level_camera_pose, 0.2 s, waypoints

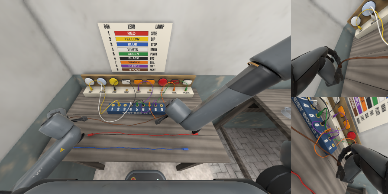R 159 496 307, 39 92 1, -16 6 99, 0, tips 15 34 108, 25 57 110, 6 45 62, -14 43 56. L -441 486 251, -38 92 3, 59 27 -76, 1, tips 16 -34 107, 25 -58 109, 6 -45 64, -14 -43 56. Base. Head 0 49. Camera 631, 0 75 66, 100 0 0
R540624327539592501484506599000t500500500i500500500m500500500r500500500 L390622313462592503559527424001t500500500i500500500m500500500r500500500 B500500500 E500500

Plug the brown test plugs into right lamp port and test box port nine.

Rt504511495i499488492r500500501 L390621313462592503559527424000t502491496i499509494r500501500 E501500
